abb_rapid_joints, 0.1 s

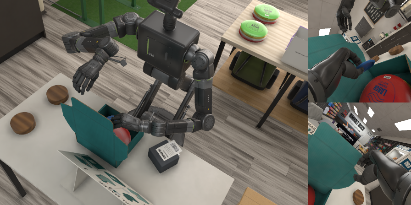R joints 84 32 -58 119 28 -97 58, 534 -100 368, 51 -4 -86, 86 9 51, 35, tips 15 22 124, 21 71 126, 4 72 125, -13 72 122, -27 74 109. L joints 25 27 -25 106 91 -42 -49, 483 24 163, 32 -69 -65, -29 59 -76, 6, tips 15 -37 123, 18 -59 124, 5 -58 123, -13 -55 122, -27 -58 109. Torso joints 278. Base. Camera 1132 542 1378, -56 -28 -78, -55 83 10
T_ROB_R: MoveAbsJ [83.7,31.8,-57.5,119.5,28.5,-96.5,57.6], vmax, fine, tool0;
T_ROB_R: g_MoveTo 35.1;
T_ROB_R: Set_thumb [14.9,21.6,124.1];
T_ROB_R: Set_index [21.2,71.5,125.6];
T_ROB_R: Set_middle [4.3,72.0,125.1];
T_ROB_R: Set_ring [-12.6,72.3,121.5];
T_ROB_R: Set_little [-27.2,74.3,109.4];
T_ROB_L: MoveAbsJ [25.3,27.0,-24.5,105.8,91.0,-41.9,-48.7], vmax, fine, tool0;
T_ROB_L: g_MoveTo 6.2;
T_ROB_L: Set_thumb [14.7,-37.0,123.1];
T_ROB_L: Set_index [18.4,-58.6,124.0];
T_ROB_L: Set_middle [4.5,-57.9,123.4];
T_ROB_L: Set_ring [-12.6,-54.7,121.8];
T_ROB_L: Set_little [-27.2,-57.8,109.2];
Set_torso [277.7];
Set_base [0.0,0.0,0.0];

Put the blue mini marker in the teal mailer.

T_ROB_R: MoveAbsJ [89.5,22.7,-56.4,107.2,30.8,-98.4,56.1], vmax, fine, tool0;
T_ROB_R: g_MoveTo 35.0;
T_ROB_R: Set_thumb [14.9,20.9,124.5];
T_ROB_R: Set_index [21.2,71.6,125.6];
T_ROB_R: Set_middle [4.3,71.4,125.5];
T_ROB_R: Set_ring [-12.6,72.2,121.6];
T_ROB_R: Set_little [-27.1,74.6,109.4];
T_ROB_L: MoveAbsJ [23.8,25.2,-25.7,102.6,91.2,-41.3,-53.7], vmax, fine, tool0;
T_ROB_L: g_MoveTo 0.0;
T_ROB_L: Set_thumb [15.9,-59.4,113.9];
T_ROB_L: Set_index [19.7,-39.8,115.2];
T_ROB_L: Set_middle [4.9,-50.3,119.2];
T_ROB_L: Set_ring [-12.6,-55.6,121.7];
T_ROB_L: Set_little [-27.2,-57.0,109.2];
Set_base [-0.1,-0.1,0.0];
